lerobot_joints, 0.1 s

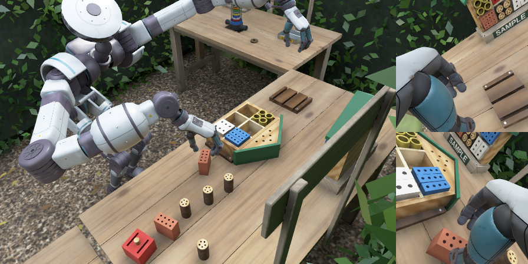R joints 126 54 -76 107 72 -72 36, 807 -199 112, 1 0 -100, 95 32 1, 48, tips 22 24 153, 30 92 155, 6 92 155. L joints 154 51 -106 62 107 -65 -9, 940 470 245, 1 0 -100, -95 30 0, 51, tips 21 -23 153, 30 -94 155, 6 -94 154. Torso joints 248. Camera 1230 -882 940, -40 62 -68, 87 49 -7
{"right_j1.pos": 126.0, "right_j2.pos": 53.9, "right_j3.pos": -75.5, "right_j4.pos": 106.9, "right_j5.pos": 71.6, "right_j6.pos": -71.9, "right_j7.pos": 35.7, "right_grip.pos": 40, "right_thumb_x.pos": 21.6, "right_thumb_y.pos": 24.0, "right_thumb_z.pos": 153.2, "right_index_x.pos": 30.0, "right_index_y.pos": 91.7, "right_index_z.pos": 154.7, "right_middle_x.pos": 5.9, "right_middle_y.pos": 92.2, "right_middle_z.pos": 154.6, "left_j1.pos": 153.6, "left_j2.pos": 51.1, "left_j3.pos": -105.7, "left_j4.pos": 61.7, "left_j5.pos": 107.1, "left_j6.pos": -64.8, "left_j7.pos": -8.7, "left_grip.pos": 43, "left_thumb_x.pos": 21.2, "left_thumb_y.pos": -22.6, "left_thumb_z.pos": 152.9, "left_index_x.pos": 30.2, "left_index_y.pos": -93.6, "left_index_z.pos": 154.8, "left_middle_x.pos": 5.6, "left_middle_y.pos": -93.5, "left_middle_z.pos": 154.4, "t1.pos": 247.6}

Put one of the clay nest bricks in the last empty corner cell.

{"right_j1.pos": 125.9, "right_j2.pos": 54.2, "right_j3.pos": -75.5, "right_j4.pos": 107.0, "right_j5.pos": 71.8, "right_j6.pos": -72.1, "right_j7.pos": 35.5, "right_grip.pos": 40, "right_thumb_x.pos": 21.7, "right_thumb_y.pos": 23.9, "right_thumb_z.pos": 153.2, "right_index_x.pos": 30.2, "right_index_y.pos": 92.0, "right_index_z.pos": 154.6, "right_middle_x.pos": 6.0, "right_middle_y.pos": 92.2, "right_middle_z.pos": 154.5, "left_j1.pos": 153.6, "left_j2.pos": 51.1, "left_j3.pos": -105.8, "left_j4.pos": 61.7, "left_j5.pos": 107.1, "left_j6.pos": -64.8, "left_j7.pos": -8.7, "left_grip.pos": 43, "left_thumb_x.pos": 21.3, "left_thumb_y.pos": -22.2, "left_thumb_z.pos": 152.9, "left_index_x.pos": 30.2, "left_index_y.pos": -93.6, "left_index_z.pos": 154.7, "left_middle_x.pos": 5.6, "left_middle_y.pos": -93.6, "left_middle_z.pos": 154.3, "t1.pos": 247.6}
